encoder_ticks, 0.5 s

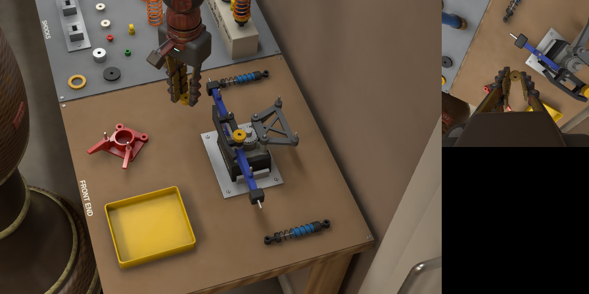R joints -6 16 37 94 -1 33 -57, 556 50 121, 0 -1 -100, 89 -45 0, 22. Torso joints 340. Camera 738 -822 1191, -7 57 -82, 99 15 2
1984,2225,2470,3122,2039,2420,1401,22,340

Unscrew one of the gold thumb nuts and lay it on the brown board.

1974,2258,2509,3125,2043,2346,1895,12,340
